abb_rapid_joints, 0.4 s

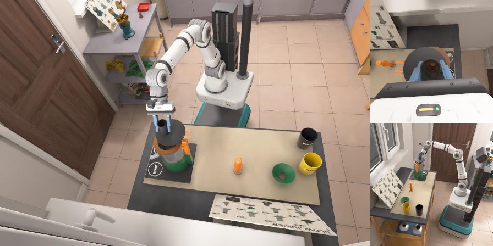R joints 4 15 73 14 61 -25, 685 -2 337, 52 17 -84, 30 -95 -1, 41. Torso joints 331. Camera 1062 407 1153, -44 -34 -83, -39 91 -16
MoveAbsJ [4.4,15.3,73.2,13.5,61.4,-24.8], vmax, fine, tool0;
g_MoveTo 41.3;
Set_torso [330.7];

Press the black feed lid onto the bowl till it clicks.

MoveAbsJ [6.5,19.3,71.2,16.2,60.2,-30.1], vmax, fine, tool0;
g_MoveTo 31.5;
